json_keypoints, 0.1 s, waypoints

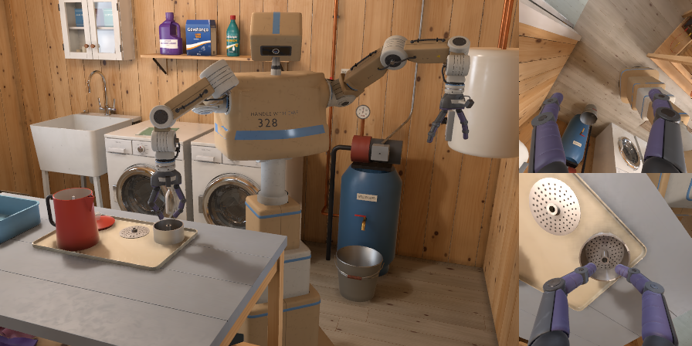R 301 -471 86, 0 0 -100, 0 100 0, 28, tips 0 -22 146, 0 22 146. L 448 452 295, 0 0 -100, 0 -100 0, 126, tips 0 75 146, 0 -74 147. Camera 1674 -678 649, -89 33 -30, 35 94 1
{"right": {"points": [300.7, -471.2, 206.4, 300.6, -494.9, 86.4, 300.6, -447.0, 86.5], "thumb": [0.0, -22.2, 145.8], "index": [0.0, 22.3, 146.3]}, "left": {"points": [448.2, 452.4, 415.4, 448.2, 379.3, 295.4, 448.0, 525.4, 295.4], "thumb": [0.0, 74.5, 146.0], "index": [0.0, -74.1, 146.5]}}

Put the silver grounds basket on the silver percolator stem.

{"right": {"points": [300.4, -472.7, 198.4, 300.3, -496.7, 78.4, 300.3, -448.8, 78.4], "thumb": [0.0, -22.3, 145.8], "index": [0.0, 22.4, 146.2]}, "left": {"points": [447.9, 453.4, 415.2, 448.0, 380.3, 295.2, 447.7, 526.4, 295.1]}}
